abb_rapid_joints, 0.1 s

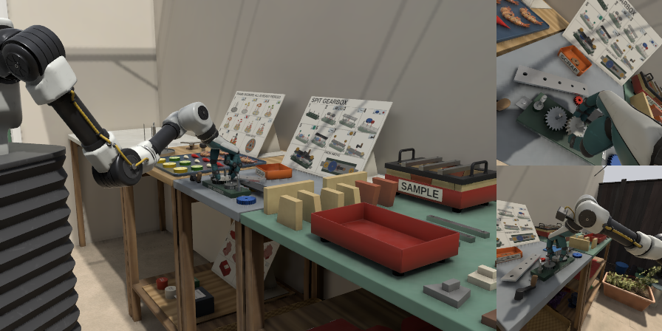R joints 27 11 85 -10 -81 33, 563 -365 49, 0 0 -100, 80 -60 0, 28, tips 15 24 124, 24 68 125, 6 68 125, -10 42 56, -22 42 51. Torso joints 377. Base. Camera -783 -1009 386, 90 38 -20, 38 -92 -1
MoveAbsJ [27.4,11.1,85.4,-10.0,-80.8,33.4], vmax, fine, tool0;
g_MoveTo 28.5;
Set_thumb [15.2,24.5,124.1];
Set_index [23.6,68.0,125.5];
Set_middle [6.4,67.9,124.8];
Set_ring [-9.9,42.2,56.2];
Set_little [-21.8,41.7,51.3];
Set_torso [377.1];
Set_base [0.0,0.0,0.0];

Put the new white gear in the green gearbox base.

MoveAbsJ [26.4,10.8,83.2,-10.5,-77.6,34.2], vmax, fine, tool0;
g_MoveTo 13.5;
Set_thumb [16.1,34.6,121.7];
Set_index [22.8,62.9,124.1];
Set_middle [6.3,62.8,123.2];
Set_ring [-10.4,41.7,56.8];
Set_little [-21.1,40.8,51.9];
Set_base [-0.2,0.1,0.0];
